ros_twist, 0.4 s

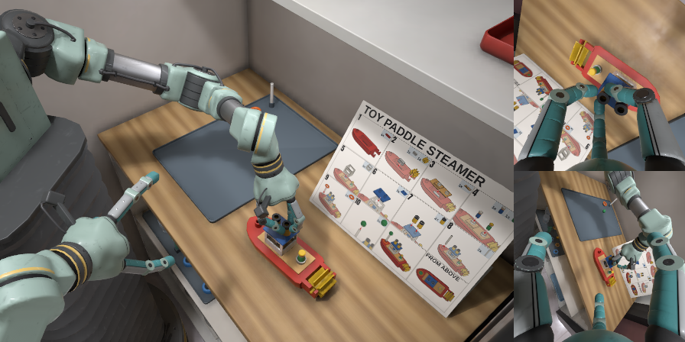R 369 -37 327, 7 84 -53, 96 8 26, 142, tips 0 -82 147, 71 41 147, -71 41 147. L 592 149 132, 34 -18 -92, -85 -48 -21, 16, tips 0 17 146, 10 -6 143, -16 -9 146. Base. Camera 660 -371 881, -17 65 -74, 97 25 -1

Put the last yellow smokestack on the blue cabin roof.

right_twist: {linear: {x: 0.000, y: 0.000, z: 0.000}, angular: {x: 0.00, y: 0.00, z: 0.00}}
right_gripper: {position: 0.142}
right_thumb: {thumb_x: 0.000, thumb_y: 0.000, thumb_z: 0.000}
right_index: {index_x: 0.000, index_y: 0.000, index_z: 0.000}
right_middle: {middle_x: 0.000, middle_y: 0.000, middle_z: 0.000}
left_twist: {linear: {x: 0.001, y: -0.001, z: -0.004}, angular: {x: 0.00, y: 0.00, z: 0.00}}
left_gripper: {position: 0.001}
left_thumb: {thumb_x: 0.000, thumb_y: 0.000, thumb_z: 0.000}
left_index: {index_x: 0.000, index_y: 0.000, index_z: 0.000}
left_middle: {middle_x: 0.000, middle_y: 0.000, middle_z: 0.000}
cmd_vel: {linear: {x: 0.000, y: 0.000}, angular: {z: 0.000}}
